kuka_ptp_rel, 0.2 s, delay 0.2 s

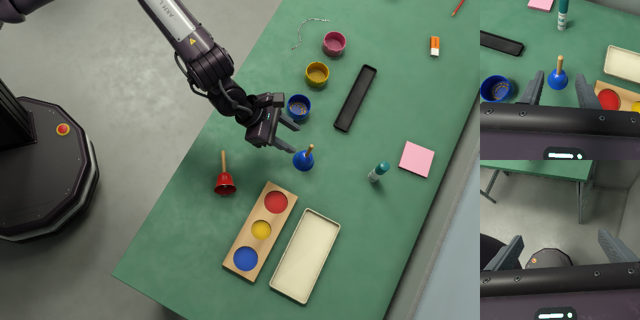R joints 108 51 -46 135 -76 34 -46, 302 -18 1189, 19 65 -73, 91 -39 -12, 110. L joints 54 105 -72 84 -36 -23 -52, 396 803 928, 37 67 -64, 87 -49 0, 45. Torso joints 655. Camera 750 502 1989, -30 15 -94, 28 96 6

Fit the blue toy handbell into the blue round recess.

R: PTP_REL {A1 0.00, A2 -0.07, A3 -0.08, A4 -0.07, A5 -0.02, A6 -0.06, A7 -0.04}
L: PTP_REL {A1 -0.87, A2 -2.72, A3 -0.34, A4 -4.34, A5 1.67, A6 1.09, A7 -1.50}
L: GRIP(35.4)
